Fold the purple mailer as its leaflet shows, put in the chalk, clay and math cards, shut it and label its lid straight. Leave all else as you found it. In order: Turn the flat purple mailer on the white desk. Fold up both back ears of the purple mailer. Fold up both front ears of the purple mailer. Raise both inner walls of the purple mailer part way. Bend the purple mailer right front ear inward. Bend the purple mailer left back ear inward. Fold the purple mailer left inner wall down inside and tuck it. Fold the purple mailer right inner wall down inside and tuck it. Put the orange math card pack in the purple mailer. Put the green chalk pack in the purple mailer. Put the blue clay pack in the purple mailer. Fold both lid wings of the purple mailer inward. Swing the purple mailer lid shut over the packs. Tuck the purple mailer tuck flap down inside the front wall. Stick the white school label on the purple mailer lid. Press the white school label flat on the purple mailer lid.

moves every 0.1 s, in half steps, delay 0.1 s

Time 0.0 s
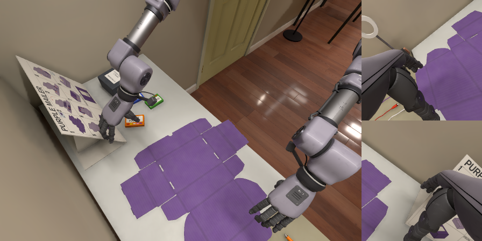C558 R453650330500600500425500433096t515488623i526605624m505606625r484606622l460602603e499554407 L569650272500600500575500567096t515512623i526395624m505394625r484394622l460398603e630575351

hold
Lm500502500
Lm500519499r501511501l500502501
Lm500544485r504542494l505524507
Lm500556462r505564467l511553495
Li500501500m500543456r504553447l512561468
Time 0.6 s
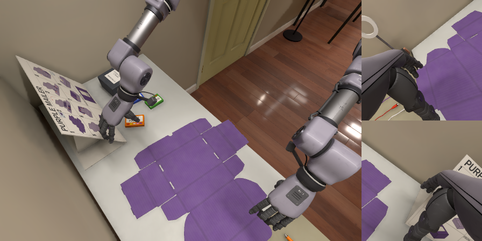C558 R453650330500600500425500433096t515488623i526605624m505606625r484606622l460602603e499554407 L569650272500600500575500567087t515512623i526395624m505426619r486421621l463411608e630575351

Lm500520467r501525456l508541453
Lr500505477l502513464
Li500499500m500502493r500501493l499499484
Li500501500m500500495r500500494l500499494
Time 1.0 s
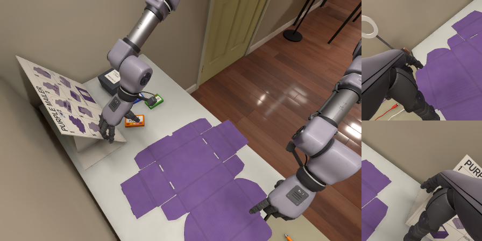C558 R453650330500600500425500433096t515488623i526605624m505606625r484606622l460602603e499554407 L569650272500600500575500567071t515512623i526396625m505457578r489461571l473463565e630575351

L498494505500506500500t500497501i499508501r500499496l500500496
L496486514501514502500t500493501i499512501
L495476523501522502500t500490501i499512500
L494468527499530503500t500489501i499511496
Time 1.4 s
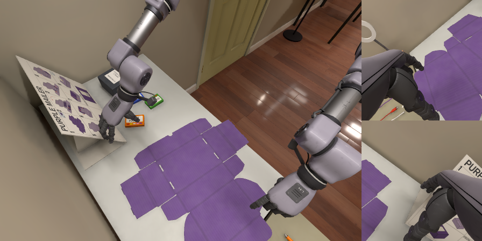C558 R453650330500600500425500433096t515488623i526605624m505606625r484606622l460602603e499554407 L569648274499600500579500561062t515508624i525405626m505457574r489460566l473463560e631575351

L492464532499534504500t500490498i499511491
L493464534501536504500t500489493i499510487
L491462535501536504500t500489489i499510488
L490462533501536504500t500489486i500504494
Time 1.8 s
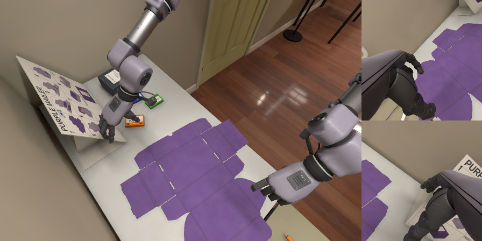C558 R453650330500600500425500433096t515488623i526605624m505606625r484606622l460602603e499554407 L567640281497600500592503539040t515493621i524420615m505457574r489460566l473463560e638572351

L493464534501534504500t500491490i500504497
L492464532501534504500t500496501i500504498m500500499r500500499l500500499
L492464532501534504500t500501499i500500499m500500501r500499500l500499500
L492464532501536502500t500499498i500501500m500500501
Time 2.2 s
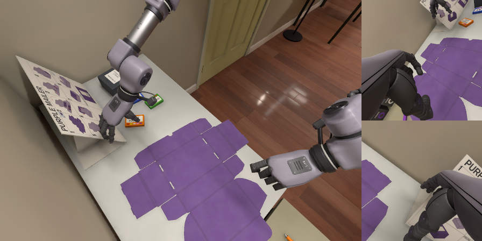C558 R453650330500600500425500433096t515488623i526605624m505606625r484606622l460602603e499554407 L565632288495600501599505513028t515484612i523426609m505457574r489460566l473463559e644570348

L492466532501536502500t501496498i500504499m500500499r500500499l500500499
L492464532501534504500t501490499i499511497m500500497r500500497l500500497
L492464532501534504500t500500499i500499500m500500499r500501500l500501500
L492464532501536504500t499502498m500500501r500500501l500500501
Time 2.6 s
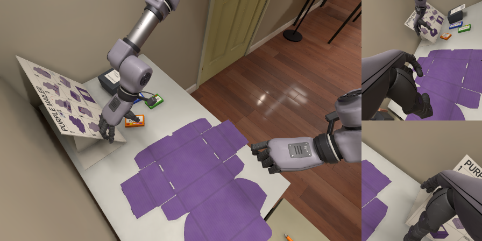C558 R453650330500600500425500433096t515488623i526605624m505606625r484606622l460602603e499554407 L563624296493600502599507487019t516479610i523432608m505456572r489460564l473462558e647567345

L489464531501534504500t499504499
L490462533501534504500
L493468530501530502500
L493474523501524502500
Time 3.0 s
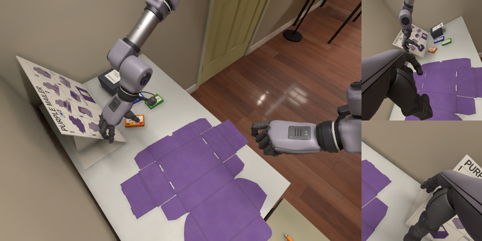C558 R453650330500600500425500433096t515488623i526605624m505606625r484606622l460602603e499554407 L561616303491600504592510462026t515482609i523425609m505456574r489460566l473462559e648566342

L494484515501516502500
L498494505
hold
hold
hold
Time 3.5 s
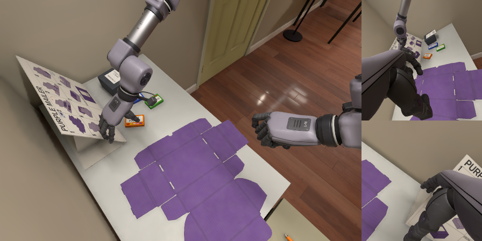C558 R453650330500600500425500433096t515488623i526605624m505606625r484606622l460602603e499554407 L560613306491599505588510453026t515482609i523425609m505456574r489460566l473462559e647566341

B501504500
B504516500
B509531500
L504498494500502500500 B512544500
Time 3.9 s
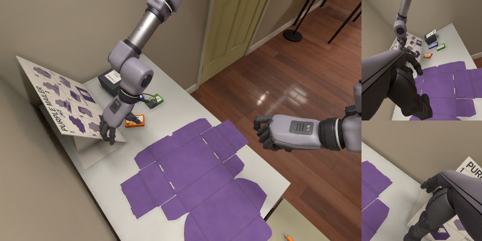C558 R455650326500600500425500433096t515488623i526605624m505606625r484606622l460602603e500554405 L562614302491599505588510453026t515482609i523425609m505456574r489460566l473462559e648566338

B514552500
B514553500
B514550500
B512542500
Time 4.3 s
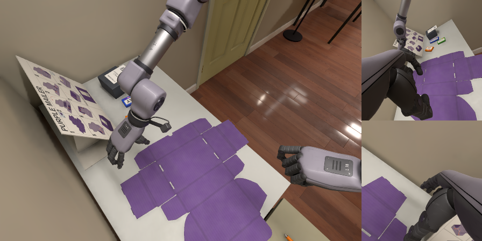C558 R466650305500600500425500433096t515488623i526605624m505606625r484606622l460602603e510554385 L573613281491599505587510453026t515482609i523425609m505456574r489460566l473462559e658566318

B508530500
B504514500
hold
hold
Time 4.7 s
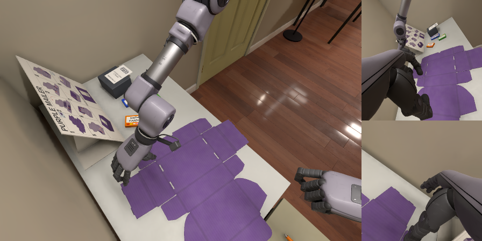C558 R471650295500600500425500433096t515488623i526605624m505606625r484606622l460602603e516554372 L578613271491599505587511453026t515482609i523425609m505456574r489460566l473462559e664566305

hold
L500500500
hold
hold
hold
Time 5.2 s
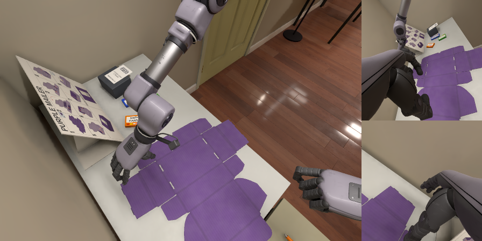C558 R470650295500600500425500433096t515488623i526605624m505606625r484606622l460602603e516554373 L577614271491599505587511453026t515482609i523425609m505456574r489460566l473462559e664566306

Rm500497500
Rm500480498r501487501l501497502
Rm500453483r503461494l505476506
Ri500499500m500443459r505439468l512445493
Rm500459454r504448450l512439465
Rm500483466r501473451l507461452
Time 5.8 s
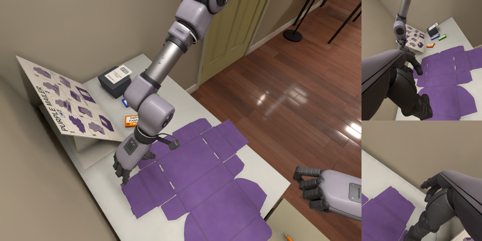C558 R470650295500600500425500433080t515488623i526605625m505561609r487567615l466576609e516554373 L577613271491599505587511453026t515482609i523425609m505456574r489460566l473462559e664566306

Rr500494472l502488465
Rm500499495r500500491l500500486
Rr500500498l500500496
Rr500500499l500501497
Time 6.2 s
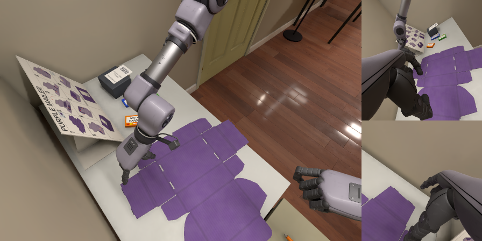C558 R470650295500600500425500433071t515488623i526604624m505544575r489540567l473537563e516554373 L578614271491599505587511453026t515482609i523425609m505456574r489460566l473462559e664566306

R497498497498502501500
R496494493494506502500
R494490487490508501500
R492490484486510503500
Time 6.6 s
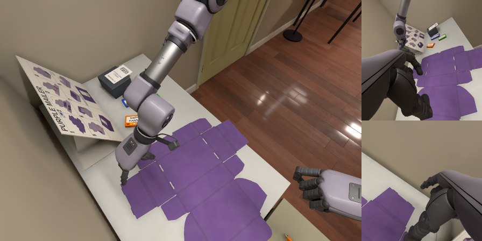C558 R470649294499600498424498435071t515488623i526604624m505543574r489540566l473538560e516554372 L577613271491599505587511453026t515482609i523425609m505456574r489460566l473462559e664566306

R486482477480514505500
R489478474475516502500
R490476472471516501500
R487468467467518503500
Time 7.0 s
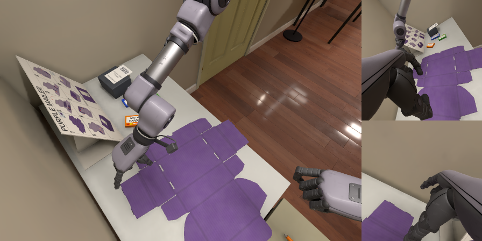C558 R467646289497599484418488444071t515488623i526604624m505543574r489540566l473538560e518555373 L578614271491599505587511453026t515482609i523425609m505456574r489460566l473462559e664566306

R487462462464518500500
R491460461459516497500
R492452458454516497500
R497446459452514495500
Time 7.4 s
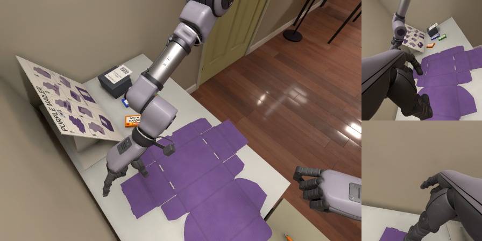C558 R464637280493591458412475460071t515488623i526604624m505543574r489540566l473538560e519556372 L578614271491599505587511453026t515482609i523425609m505456574r489460566l473462559e664566306

R503440459448510490500
R506436462447506486500
R513434464446502485500
R517428464447492486500e518510502
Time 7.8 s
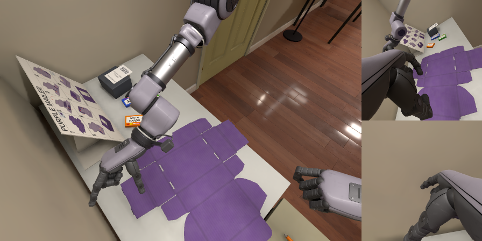C558 R465624270494569428407469478071t515488623i526604624m505543574r489540566l473538560e522558373 L577613271491599505587511453026t515482609i523425609m505456574r489460566l473462559e664566306

R521422468453480497500e517508501
R519430476472468518500e506506504
R516452490495460540500e495502504
R515466499507456551500e491500503
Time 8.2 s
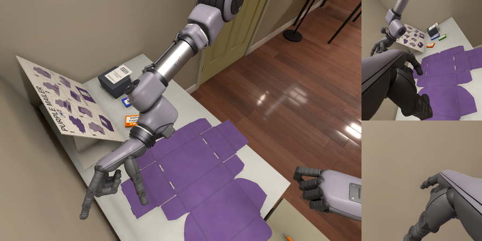C558 R470607262506544410411462475071t515488623i526604624m505543574r489540566l473538560e525559373 L578614271491599505587511453026t515482609i523425609m505456574r489460566l473462559e664566306

R515482506512456549500e491498503
R515496514520456546500e491498503
R512506521525458542500
R506514530527462537500
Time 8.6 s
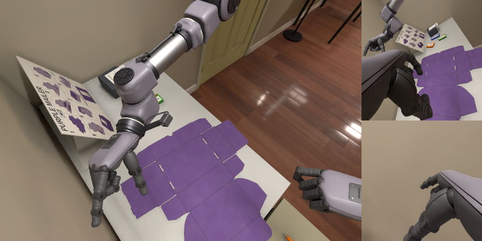C558 R473603264517556419443439445071t515488623i526604624m505543574r489540566l473538560e523559374 L577614271491599505587511453026t515482609i523425609m505456574r489460566l473462559e664566306

R498520537533466535500
R490522544536470532500
R483522548537474528500
R476522553538478525500
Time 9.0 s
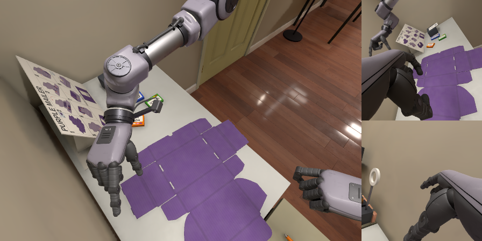C558 R473607272519578440477444420071t515488623i526604624m505543574r489540566l473538560e522559375 L578613271491599505587511453026t515482609i523425609m505456574r489460566l473462559e664566306

R473518551535484522500
R473514551534488520500
R474512549533490516500
R475508544530494513500
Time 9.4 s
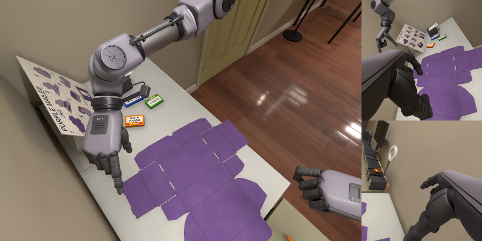C558 R467612285510593466497466406071t515488623i526604624m505543574r489540566l473538560e521558375 L578614271491599505587511453026t515482609i523425609m505456574r489460566l473462559e664566306

R476502540525496512500
R480502534520496510500
R484502527515498507500
R489500517510500505500
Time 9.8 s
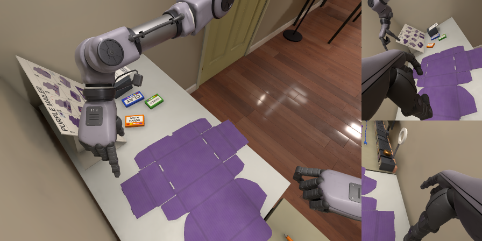C558 R462614295503599485503485401071t515488623i526604624m505543574r489540566l473538560e520558375 L578614271491599505587511453026t515482609i523425609m505456574r489460566l473462559e664566306

R494500508
R499500503503500501500
hold
hold
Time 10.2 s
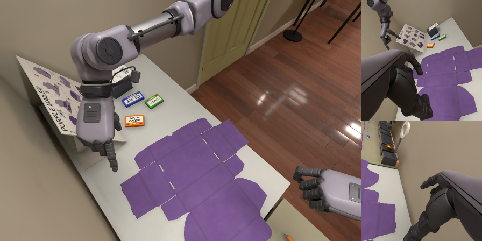C558 R460614298500599490503490401071t515488623i526604624m505543574r489540566l473538560e520558375 L577614271491599505587511453026t515482609i523425609m505456574r489460566l473462559e664566306

hold
R500506500e500506500 L500506500e500506500
R500516500e498516501 L500516500e500516500
R500526500e500526500 L500526500e500526500
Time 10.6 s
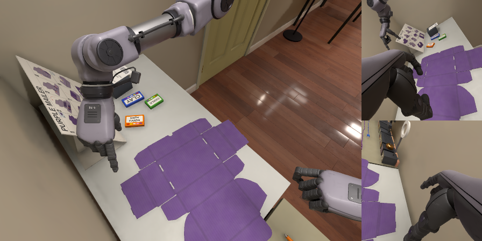C558 R461615298500599490503490401071t515488623i526604624m505543574r489540566l473538560e520558375 L578615271491599505587511453026t515482609i523425609m505456574r489460566l473462559e664566306

R500532500e500534500 L500532500e502534499
R500540500e500540500 L500540500e500540500
R500548500e498540501 L500548500e497544503
R500550500e497540499 L500550500e495544504
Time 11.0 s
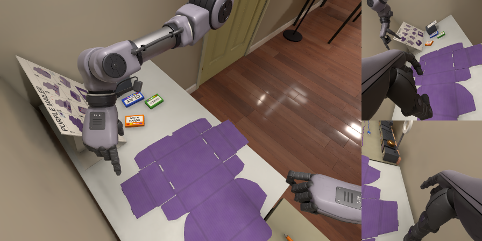C558 R461623298500599490503490401071t515488623i526604624m505543574r489540566l473538560e520565375 L578623271491599505587511453026t515482609i523425609m505456574r489460566l473462559e663573306

R500542500e498540501 L500544500e499542503
R500540500e500540500 L500540500e500540500
R500540500e500540500 L500538500e500540500
R500542500e498540501 L500542500e500540500
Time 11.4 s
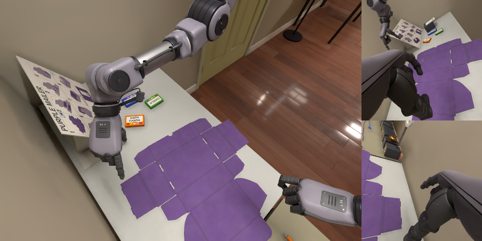C558 R461633298500599490503490401071t515488623i526604624m505543574r489540566l473538560e520574375 L577632271491599505587511453026t515482609i523425609m505456574r489460566l473462559e663583307

R500540500e500540500 L500540500e502540499
R500540500e500540500 L500538500e502540499
R500538500e500540500 L500538500e502540499
R500542500e500542500 L500542500e500542500
